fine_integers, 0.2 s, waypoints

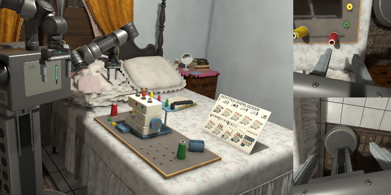R 374 -110 1221, 0 0 -100, 0 -100 0, 110. L 15 661 1018, 0 0 -100, -57 -82 0, 43. Base. Camera 1336 -866 1529, -53 79 -30, 82 57 7
37446,-10955,122104,-31414,6,62,11000,1509,66052,101784,29986,-9293,-37,4286,0,0,0

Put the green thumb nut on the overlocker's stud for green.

37124,-10957,122234,-31417,5,-6,11000,1251,66040,101797,29998,-9299,19,4286,-34,-1,171
